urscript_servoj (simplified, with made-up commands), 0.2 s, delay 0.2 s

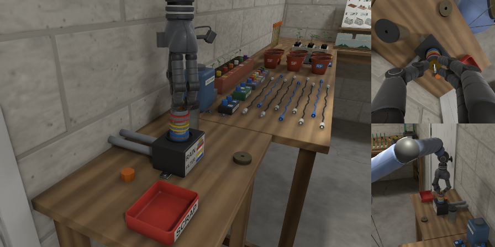R joints 126 15 -114 104 -67 32 28, 701 51 173, -2 2 -100, -87 50 3, 16, tips 0 -20 176, 15 19 177, -15 19 178. Torso joints 515. Camera 272 492 398, 61 -67 -42, -73 -68 2
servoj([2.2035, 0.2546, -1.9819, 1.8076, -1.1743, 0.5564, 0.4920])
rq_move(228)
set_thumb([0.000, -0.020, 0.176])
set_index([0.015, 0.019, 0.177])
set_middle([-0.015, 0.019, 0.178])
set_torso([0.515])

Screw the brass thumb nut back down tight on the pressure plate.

servoj([2.1470, 0.2954, -1.8967, 1.8280, -1.2359, 0.4907, 1.2628])
rq_move(253)
set_thumb([0.000, -0.013, 0.173])
set_index([0.015, 0.015, 0.176])
set_middle([-0.015, 0.014, 0.176])
